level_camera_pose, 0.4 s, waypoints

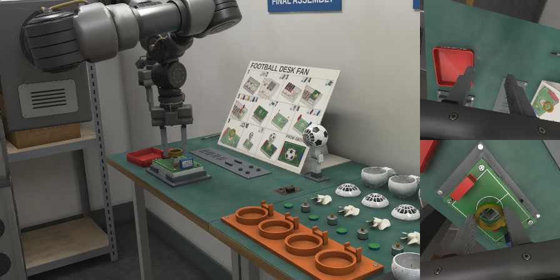R -122 393 1422, 0 100 0, 100 0 0, 41. L -181 317 1669, 0 100 0, 87 0 50, 46. Base. Camera 469, -2 25 97, 100 6 0
R469598606500600500600500500041 L455579667500600500587500550046 B500500500

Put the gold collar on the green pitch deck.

R469602605500600500600500500037
